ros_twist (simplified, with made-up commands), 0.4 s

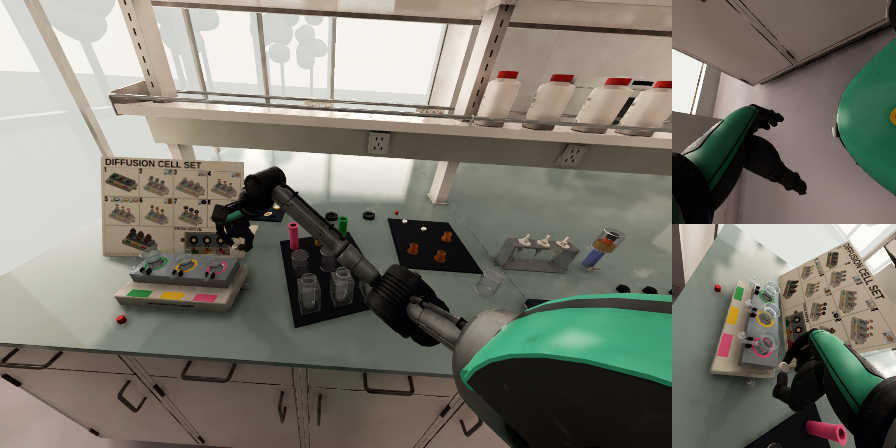R 617 -87 974, 0 0 -100, 83 56 0, 6, tips 18 32 106, 18 60 108, 6 45 63, -10 43 56, -22 42 51. L 131 312 419, -13 16 -98, -99 7 14, 96, tips 15 12 123, 21 -106 124, 4 -106 125, -13 -107 122, -28 -104 102. Base. Head -32 28. Camera 121 -48 1344, 70 -47 -54, -53 -85 5

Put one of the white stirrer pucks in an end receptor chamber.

right_twist: {linear: {x: 0.043, y: 0.125, z: 0.012}, angular: {x: 0.00, y: 0.01, z: 0.16}}
right_gripper: {position: 0.000}
right_thumb: {thumb_x: 0.000, thumb_y: 0.000, thumb_z: 0.000}
right_index: {index_x: 0.000, index_y: 0.000, index_z: 0.000}
right_middle: {middle_x: 0.000, middle_y: 0.000, middle_z: 0.000}
right_ring: {ring_x: 0.000, ring_y: 0.000, ring_z: 0.000}
right_little: {little_x: 0.000, little_y: 0.000, little_z: 0.000}
left_twist: {linear: {x: 0.000, y: 0.000, z: 0.000}, angular: {x: 0.00, y: 0.00, z: 0.00}}
left_gripper: {position: 0.096}
left_thumb: {thumb_x: 0.000, thumb_y: 0.000, thumb_z: 0.000}
left_index: {index_x: 0.000, index_y: 0.000, index_z: 0.000}
left_middle: {middle_x: 0.000, middle_y: 0.000, middle_z: 0.000}
left_ring: {ring_x: 0.000, ring_y: 0.000, ring_z: 0.000}
left_little: {little_x: 0.000, little_y: 0.000, little_z: 0.000}
cmd_vel: {linear: {x: 0.000, y: 0.000}, angular: {z: 0.000}}
head: {pan: 0.00, tilt: 0.00}
